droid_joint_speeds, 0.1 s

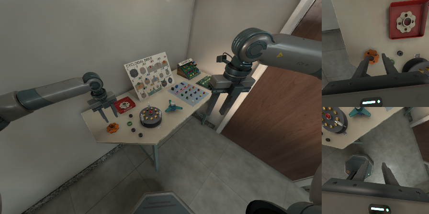R joints 105 56 -84 131 -71 98 -104, 438 -263 1008, 0 0 -100, 0 -100 0, 50. L joints 81 49 -85 107 83 -90 98, 586 274 832, 1 0 -100, 64 -76 1, 50. Torso joints 622. Base. Camera 136 -5 1350, 71 -5 -70, -7 -100 0

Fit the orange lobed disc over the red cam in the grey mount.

[0.01, 0.00, 0.00, -0.01, 0.01, 0.01, 0.00, 0.61, -0.05, 0.11, -0.12, 0.16, -0.08, 0.13, 0.06, 0.61, -0.004, 0.000, 0.000, 0.00]
